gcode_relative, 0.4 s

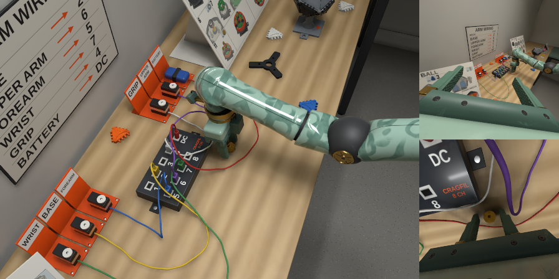R 588 -285 20, -15 0 -99, -3 -100 0, 44. L 454 296 404, 65 -72 -24, -76 -63 -18, 110. Base. Camera 392 231 826, 25 -52 -82, -92 -39 -4

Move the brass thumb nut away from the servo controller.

T1 G91 G1 X0.5 Y0.3 Z-1.0
